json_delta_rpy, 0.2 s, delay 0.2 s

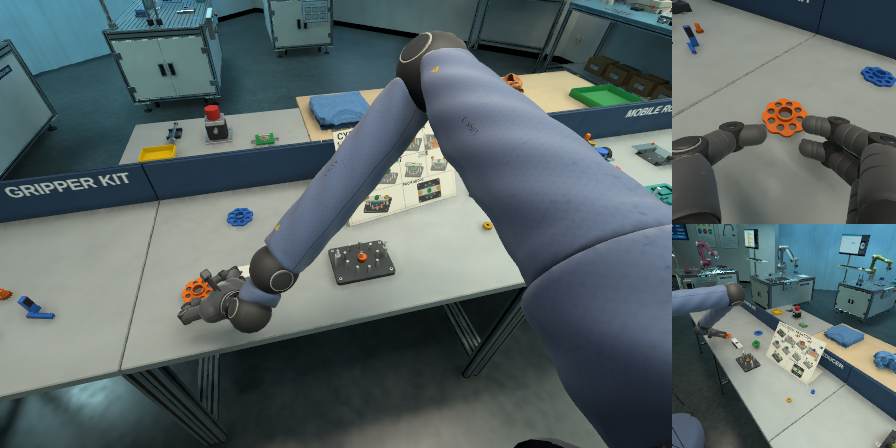R 651 190 65, 66 49 -57, 59 -80 0, 37, tips 0 -31 159, 15 29 160, -15 29 160. Base. Head -13 44. Camera 137 -22 747, 70 -16 -70, -23 -97 0

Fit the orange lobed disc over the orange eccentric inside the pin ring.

{"arm": {"position": {"x": 6.5, "y": 5.1, "z": -1.1}, "rotation": {"roll": -5.6, "pitch": 3.8, "yaw": 2.1}}}
